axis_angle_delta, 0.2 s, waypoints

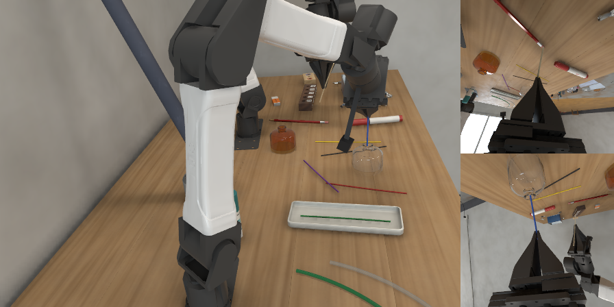R 346 82 932, 25 77 -59, -95 30 -1, 2. L 271 340 915, 14 -39 -91, 94 34 0, 2. Camera 213 -719 1276, -18 87 -46, 98 14 -13

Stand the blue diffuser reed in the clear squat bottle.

right position: 0.0 0.1 -0.7; rotation: 0.80 -0.60 -0.08 0.8; gripper: 0.0
left position: 0.0 0.0 0.0; gripper: 0.0
